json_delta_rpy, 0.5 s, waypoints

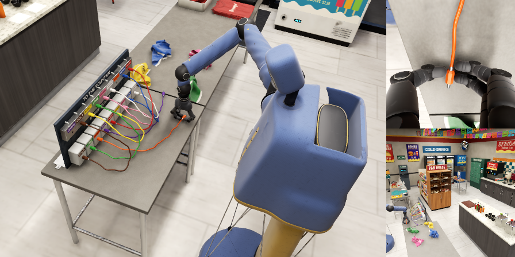R 592 -479 2, -1 -7 -100, 99 -16 0, 14, tips 0 -19 158, 15 17 159, -15 18 160. Base. Camera 150 1082 1547, 16 -69 -71, -95 -30 8

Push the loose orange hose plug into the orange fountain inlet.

{"arm": {"position": {"x": -0.8, "y": -0.1, "z": -1.6}, "rotation": {"roll": -0.2, "pitch": 0.2, "yaw": 0.0}, "thumb": {"thumb_x": 0.0, "thumb_y": -2.5, "thumb_z": 0.0}, "index": {"index_x": 0.0, "index_y": -6.8, "index_z": 1.1}, "middle": {"middle_x": 0.0, "middle_y": 1.5, "middle_z": -0.1}}}
